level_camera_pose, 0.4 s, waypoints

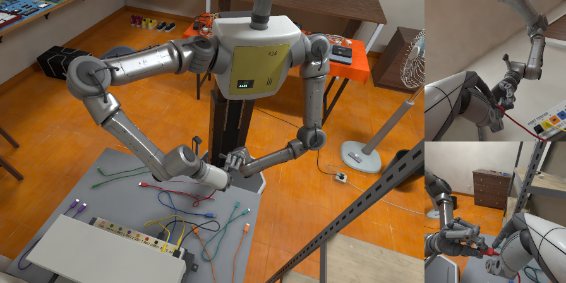R 68 753 462, 17 90 41, 89 3 -45, 15, tips 15 27 133, 17 68 135, 7 47 79, -11 43 71. L 79 759 480, -39 0 -92, 0 100 0, 0, tips 18 -41 122, 19 -61 124, 7 -49 68, -11 -47 60. Base. Camera 923, 3 76 65, 100 -4 0
R517688366517590541589503455015t500500500i500500500m500500500r500500500 L520690370461500408500600500000t500500500i500500500m500500500r500500500 B500500500

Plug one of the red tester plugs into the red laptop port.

R517688367518587546589505455011t501504501i500498500m500500502r500500501 Lt505487495i502512494
